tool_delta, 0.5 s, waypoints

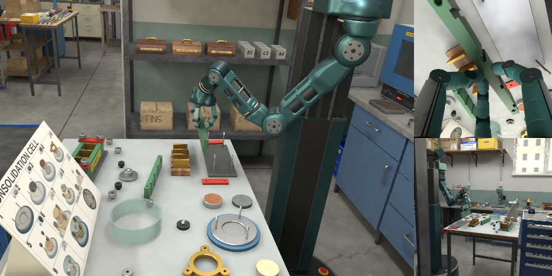R 11 547 1283, -4 100 1, 59 3 -81, 8, tips 0 -6 144, 20 11 152, -7 4 146. Base. Camera 1538, 3 42 91, 100 -7 0

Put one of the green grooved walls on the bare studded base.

R530524495497504500502t500511492i463479471m522488481 B500500500
